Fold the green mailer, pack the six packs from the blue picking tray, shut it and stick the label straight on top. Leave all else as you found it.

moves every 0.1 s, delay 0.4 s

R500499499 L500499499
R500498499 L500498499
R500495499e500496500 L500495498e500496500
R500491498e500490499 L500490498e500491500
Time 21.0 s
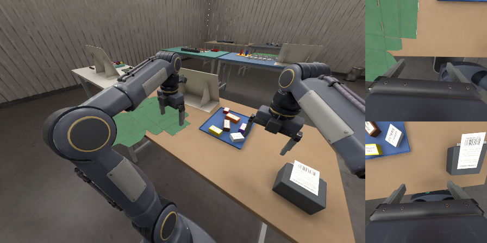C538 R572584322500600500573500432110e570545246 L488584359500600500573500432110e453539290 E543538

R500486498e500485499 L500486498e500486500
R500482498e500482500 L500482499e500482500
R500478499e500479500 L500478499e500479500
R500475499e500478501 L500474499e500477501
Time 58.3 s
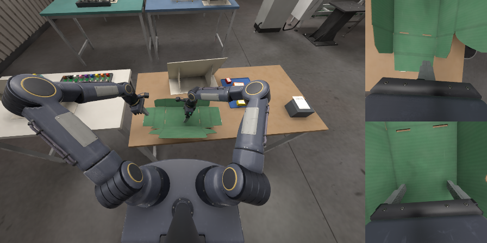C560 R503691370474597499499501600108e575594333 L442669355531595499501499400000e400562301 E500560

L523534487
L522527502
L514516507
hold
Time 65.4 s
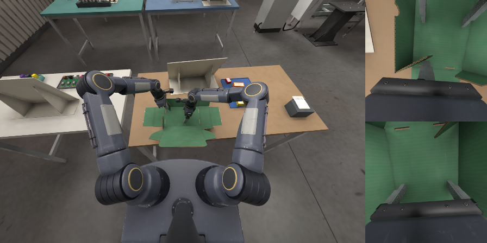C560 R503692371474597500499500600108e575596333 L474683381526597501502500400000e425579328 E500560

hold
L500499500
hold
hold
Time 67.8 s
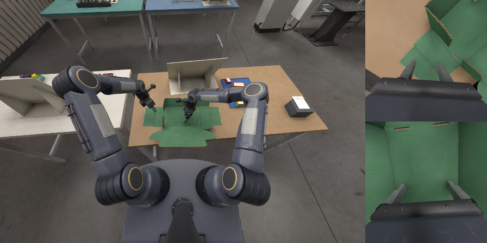C560 R503693371474597500499500600108e575596333 L446680376515599505573492432063e420567320 E500560

L497521494496475503500
L499522496497485502500
L499515497499493501500
L500505499
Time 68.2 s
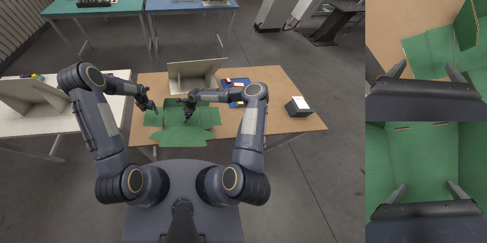C560 R503693371474597500499500600108e575596333 L442684371508600503597493475104e426565321 E500560

hold
hold
L502502500
L504504500
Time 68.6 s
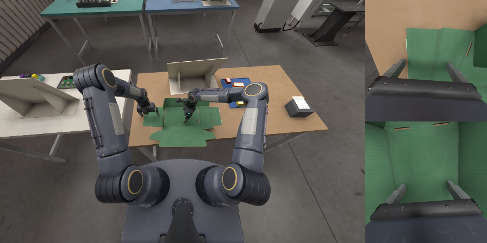C560 R503693371474597500499500600108e575596333 L441692370504600500600496501110e431569325 E500560

L506503500
L507500500
L506499500
L504498500
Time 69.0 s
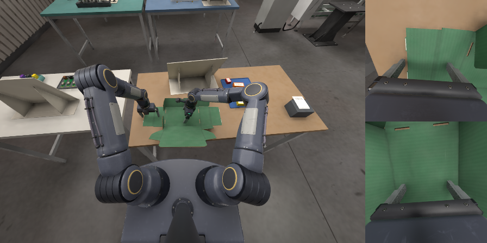C560 R503693371474597500499500600108e575596333 L441693370504600500600496501110e431569325 E500560

hold
hold
L501498499
L498499499
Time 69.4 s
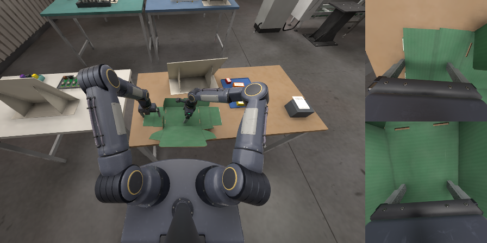C560 R503693371474597500499500600108e575596333 L442693370504600500600496501110e433570326 E500560

L498501499
L500502500
L504501500
L507501500
L506498499500500499500
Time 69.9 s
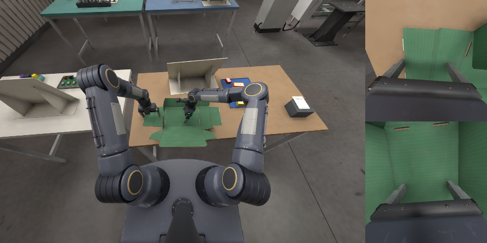C560 R503693371474597500499500600108e575596333 L442693370504600500600496501110e432570325 E500560

L505496499
L505493499500500498500
L505490499
L506487499500500497500
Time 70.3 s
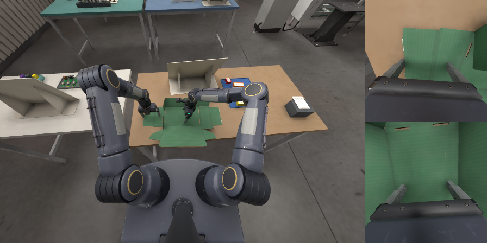C560 R503693371474597500499500600108e575596333 L442693370503600500600497502110e433570326 E500560

L507484499
L509481499
L510478499500500498500
L513475499
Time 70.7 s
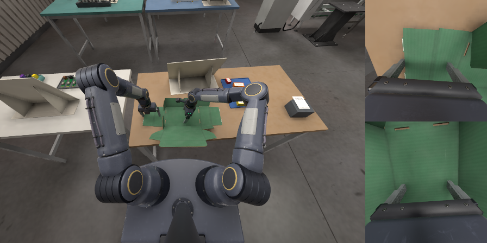C560 R503693371474597500499500600108e575596333 L443691370504600500600496502110e433568325 E500560

L515471499
L519469499
L523468499
L527469499
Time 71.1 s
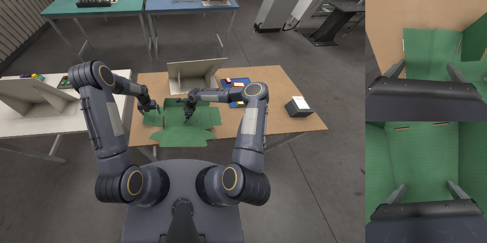C560 R503693371474597500499500600108e575596333 L444684370506600500600494502110e432564322 E500560

L532470499
L536474500
L538479500
L539486500
